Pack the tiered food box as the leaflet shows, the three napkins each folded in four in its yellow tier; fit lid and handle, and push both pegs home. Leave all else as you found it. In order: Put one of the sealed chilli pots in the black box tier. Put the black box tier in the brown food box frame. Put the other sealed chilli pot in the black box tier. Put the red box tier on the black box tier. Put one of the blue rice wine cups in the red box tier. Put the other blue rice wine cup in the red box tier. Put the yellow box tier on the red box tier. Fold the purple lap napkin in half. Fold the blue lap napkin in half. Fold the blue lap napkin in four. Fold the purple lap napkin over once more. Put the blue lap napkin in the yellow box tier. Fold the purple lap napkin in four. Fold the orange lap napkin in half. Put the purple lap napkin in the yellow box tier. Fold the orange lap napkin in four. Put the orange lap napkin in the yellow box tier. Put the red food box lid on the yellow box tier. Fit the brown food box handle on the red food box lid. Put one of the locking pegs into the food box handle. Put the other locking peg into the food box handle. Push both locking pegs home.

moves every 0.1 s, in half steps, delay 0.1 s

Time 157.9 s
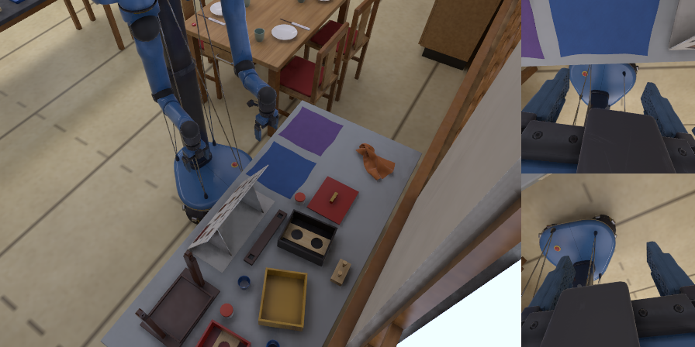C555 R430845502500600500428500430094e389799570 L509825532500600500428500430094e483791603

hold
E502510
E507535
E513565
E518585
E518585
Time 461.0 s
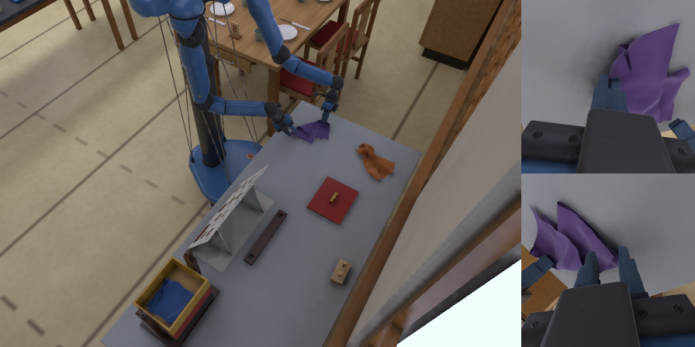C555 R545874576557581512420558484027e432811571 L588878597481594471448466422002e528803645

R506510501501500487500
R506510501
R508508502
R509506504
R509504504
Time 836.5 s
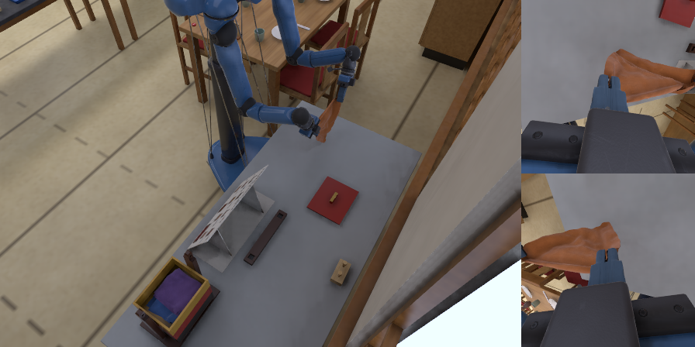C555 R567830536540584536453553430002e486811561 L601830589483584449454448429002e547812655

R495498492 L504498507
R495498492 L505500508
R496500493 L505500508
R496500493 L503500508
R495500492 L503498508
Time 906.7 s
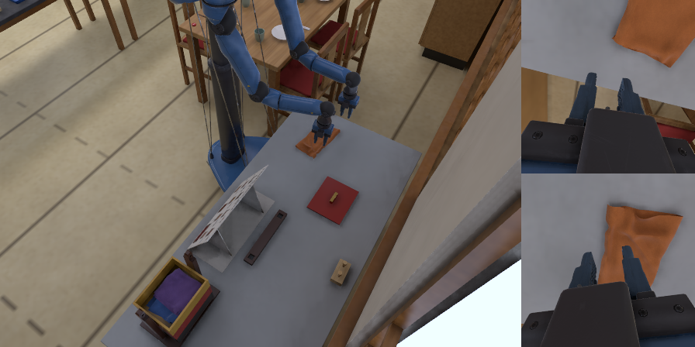C555 R578861550500600500406500534036e501795569 L614857595505600495411506544030e549797648

R516496540500468500500 L506470546498476497500
R516498540500468500500 L505470547496476498500
R518498538500468500503 L501472549496474498500
R518498538500468500500 L501474549496474498500
R516500540501468502504 L500476550496476501500
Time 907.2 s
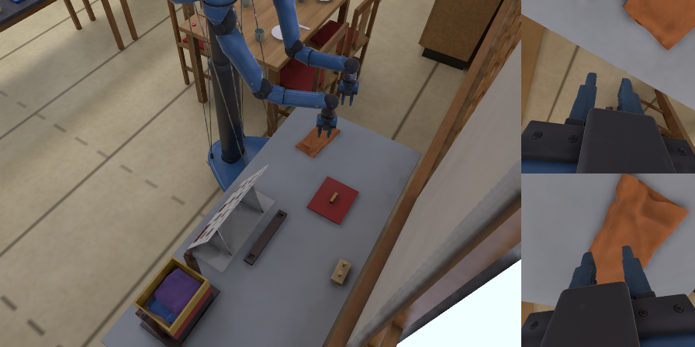C555 R583861561499600500400499503039e505793573 L616849608509599493403510521030e544800656

R516500540501468502500 L500476550496476501500
R518500538500466500500 L500476550496476498500
R518498538500466500500 L501476549496476498500
R518498538500468500500 L500474550496474501500
R516498540500468500503 L500474550496474501500
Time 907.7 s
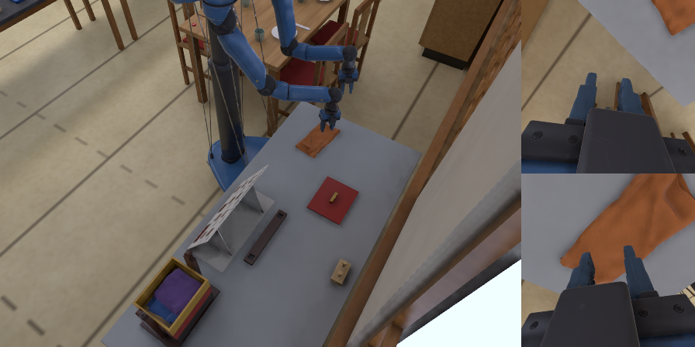C555 R587860571498600499403498474040e509791575 L616843621511599491401511500030e540801660

R516500540500468500500 L500476550496476498500
R518498538500468500500 L501476549496476498500
R518498538500468500500 L502474551494474499500
R519500540500468500500 L501474552496474501500
R516500540501468502500 L501474549497476499500
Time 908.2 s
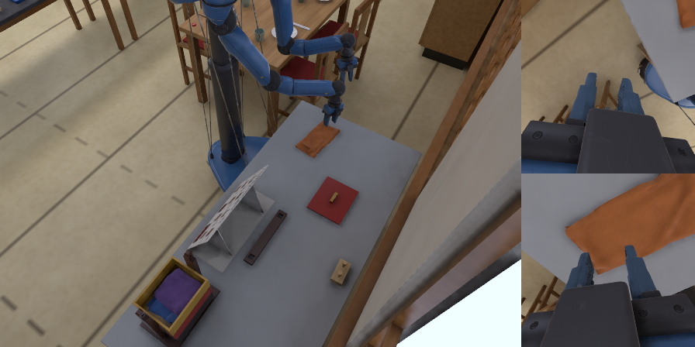C555 R593861581499600498416498446043e514788580 L616836635514598489404511474030e536802664

R516498535501470502500 L501478545496478498500
R514498532500474500503 L500480540496480498500
R512498526500480500500 L500484533497484499500
R507500517500486500500 L499488524498488501500
R504500509500492500500 L499494513500494500500
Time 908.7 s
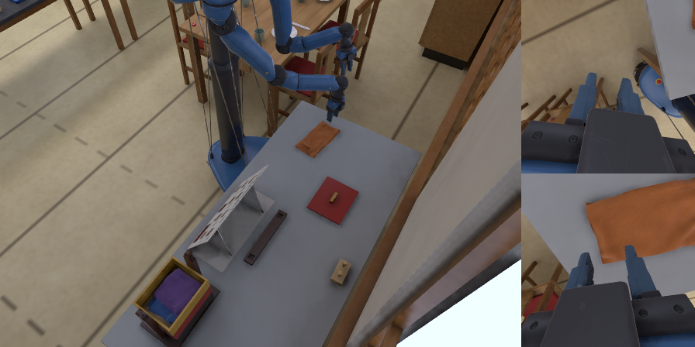C555 R597860590498600498433497426043e520784584 L617830647517598488411510456030e534802666

L499496503
hold
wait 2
R500498500
hold
hold
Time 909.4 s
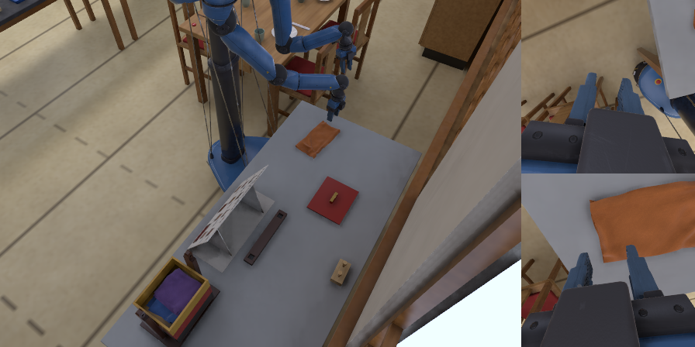C555 R597860591498600498433497425046e521783584 L617829647518598488411511455030e533802666

L500500500
R500502500
R500510500e498512501 L500510500e500510500
R500526500e497530499 L500526500e500528500
R500540500e497542499 L500540500e500540500
R500544500e500544500 L500544500e500542500
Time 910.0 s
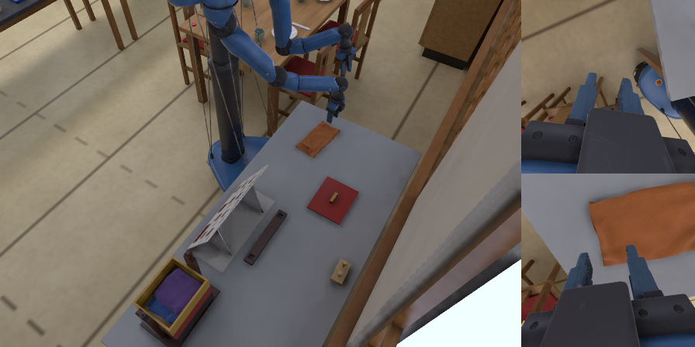C555 R597866591498600498433497425046e521789584 L617835647518598488411511455030e533808666

R500538500e497542499 L500538500e500542500
R500526500e497532499 L500526500e500530500
hold
hold
hold
